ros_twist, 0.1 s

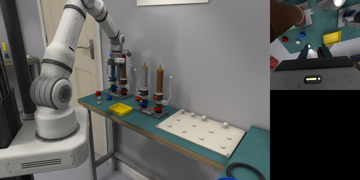R 330 420 153, -10 -14 -98, 48 -87 7, 47. Camera 223 -719 499, 18 92 -35, 98 -20 0

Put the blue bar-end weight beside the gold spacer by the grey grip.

twist: {linear: {x: -0.086, y: 0.119, z: -0.202}, angular: {x: 0.30, y: -0.18, z: 0.34}}
gripper: {position: 0.047}
